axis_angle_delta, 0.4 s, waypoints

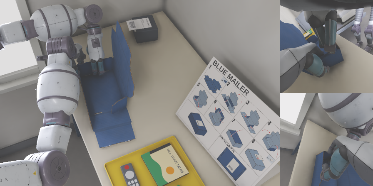R 695 237 89, 13 -14 -98, 63 77 -3, 29, tips 24 24 133, 24 93 135, 9 54 93. L 775 250 23, -5 2 -100, 31 95 0, 4, tips 22 -50 151, 30 -73 154, 6 -75 153. Base. Camera 300 -715 1141, 38 50 -77, 80 -61 0

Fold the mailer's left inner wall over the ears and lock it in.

right position: 0.1 0.0 -2.3; rotation: 0.78 -0.55 -0.28 0.1; thumb: -0.1 0.0 0.0; index: 0.0 0.0 0.0; middle: 0.0 0.0 -0.1
left position: 0.0 0.1 -0.1; rotation: 0.02 -0.70 0.71 0.1; gripper: 0.0; thumb: 0.2 -1.9 -0.8; index: -0.1 1.5 -0.6; middle: 0.0 0.8 -0.3
base: 0.0 0.0 0.0
